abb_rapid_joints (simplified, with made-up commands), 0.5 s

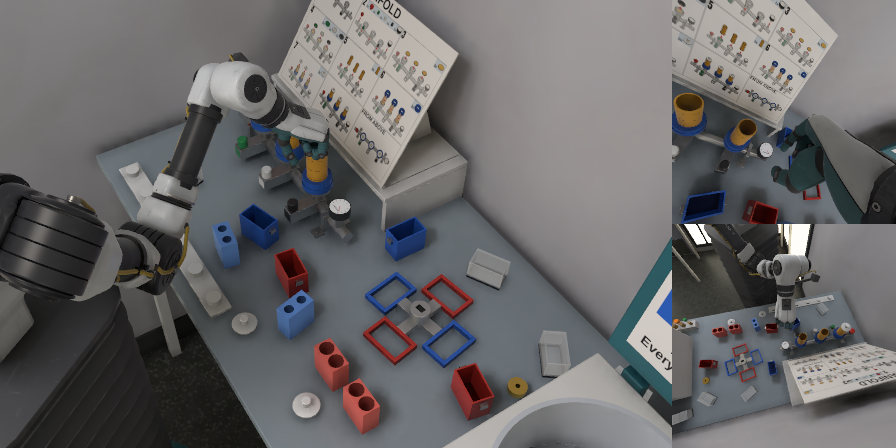R joints 31 -11 94 -37 -97 36, 534 -239 232, 0 0 -100, 69 -72 0, 14, tips 15 27 124, 15 68 125, 6 43 74, -10 41 66, -22 39 59. Torso joints 424. Base. Camera -380 -701 1186, 61 27 -74, 40 -91 0
MoveAbsJ [31.4,-10.7,94.4,-36.6,-97.0,35.7], v10, fine, tool0;
g_MoveTo 13.6;
Set_thumb [14.8,26.8,124.1];
Set_index [15.0,67.5,125.1];
Set_middle [6.4,43.2,73.7];
Set_ring [-9.7,40.7,65.6];
Set_little [-21.6,39.3,59.2];
Set_torso [423.8];
Set_base [0.0,0.0,0.0];

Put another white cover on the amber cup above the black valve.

MoveAbsJ [31.4,-10.2,94.4,-36.1,-97.0,35.8], v100, fine, tool0;
g_MoveTo 13.8;
Set_thumb [14.9,27.0,124.2];
Set_index [15.0,66.9,125.0];
Set_middle [6.4,43.4,73.7];
Set_ring [-9.8,40.8,65.5];
Set_little [-21.1,39.0,59.3];
Set_base [-8.1,27.9,-6.2];
